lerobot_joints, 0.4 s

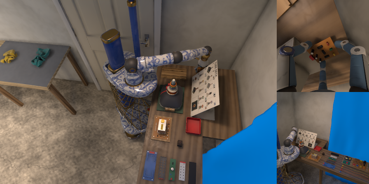R joints -55 88 49 34 -54 70 15, 306 598 47, 1 0 -100, 39 92 1, 67, tips 0 -40 147, 36 21 147, -37 21 147. Torso joints 589. Base. Camera 786 -461 1366, -45 30 -84, 65 75 -8
{"j1.pos": -55.3, "j2.pos": 87.9, "j3.pos": 48.7, "j4.pos": 34.1, "j5.pos": -53.8, "j6.pos": 69.8, "j7.pos": 15.0, "grip.pos": 47, "thumb_x.pos": 0.0, "thumb_y.pos": -40.2, "thumb_z.pos": 147.0, "index_x.pos": 36.4, "index_y.pos": 21.0, "index_z.pos": 146.9, "middle_x.pos": -36.6, "middle_y.pos": 21.2, "middle_z.pos": 146.7, "t1.pos": 588.7, "forward.pos": 0.0, "left.pos": 0.0, "turn_left.pos": 0.0}

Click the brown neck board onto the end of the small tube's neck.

{"j1.pos": -51.6, "j2.pos": 79.7, "j3.pos": 51.4, "j4.pos": 48.7, "j5.pos": -55.8, "j6.pos": 69.8, "j7.pos": 25.2, "grip.pos": 45, "thumb_x.pos": 0.0, "thumb_y.pos": -38.8, "thumb_z.pos": 146.9, "index_x.pos": 35.0, "index_y.pos": 20.3, "index_z.pos": 146.7, "middle_x.pos": -35.5, "middle_y.pos": 20.3, "middle_z.pos": 146.5, "t1.pos": 590.3, "forward.pos": 0.2, "left.pos": -0.1, "turn_left.pos": 0.0}
